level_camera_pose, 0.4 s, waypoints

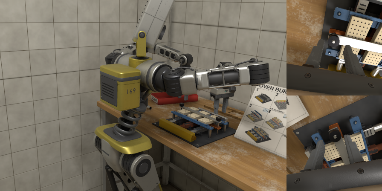R 390 473 1327, 0 100 0, -89 0 -46, 40. L 235 472 1531, 0 100 0, 61 0 -79, 40. Base. Camera 602, 1 29 96, 100 -3 0
R598618582500600500411500454040 L559618633500600500561500421040 B500500500

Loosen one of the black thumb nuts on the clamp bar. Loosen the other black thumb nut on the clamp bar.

R597621582500600500411500454040 L559621633500600500561500421040
